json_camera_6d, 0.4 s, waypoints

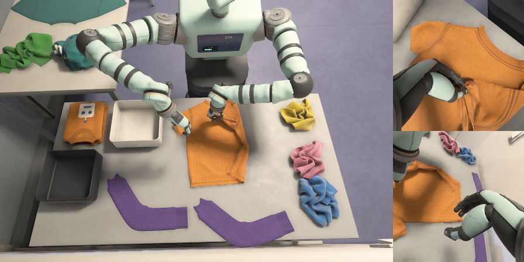R -62 -14 918, -12 34 94, 83 55 -10, 36, tips 12 15 104, 18 64 105, 3 64 106. L 114 -67 1123, 59 32 75, 81 -30 -51, 0, tips 14 -35 103, 17 -47 104, 3 -45 104. Base. Camera 1797, -3 -42 -91
{"right": {"position": [-0.062, -0.014, 0.918], "rotation": [0.548, -0.763, 0.341, 0.828, 0.552, -0.096], "gripper": 0.036, "thumb": [0.012, 0.015, 0.104], "index": [0.018, 0.064, 0.105], "middle": [0.003, 0.064, 0.106]}, "left": {"position": [0.114, -0.067, 1.123], "rotation": [-0.063, -0.900, 0.431, 0.809, -0.299, -0.507], "gripper": 0.000, "thumb": [0.014, -0.035, 0.103], "index": [0.017, -0.047, 0.104], "middle": [0.003, -0.045, 0.104]}, "base": [0.000, 0.000, 0.000]}

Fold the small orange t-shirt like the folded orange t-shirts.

{"right": {"position": [-0.062, -0.014, 0.918], "rotation": [0.548, -0.763, 0.341, 0.828, 0.552, -0.096], "gripper": 0.036, "thumb": [0.012, 0.015, 0.104], "index": [0.018, 0.064, 0.105], "middle": [0.003, 0.063, 0.106]}, "left": {"position": [0.109, -0.064, 1.127], "rotation": [-0.052, -0.894, 0.444, 0.801, -0.303, -0.517], "gripper": 0.000, "thumb": [0.015, -0.046, 0.098], "index": [0.017, -0.039, 0.102], "middle": [0.004, -0.043, 0.102]}, "base": [0.000, 0.000, 0.000]}
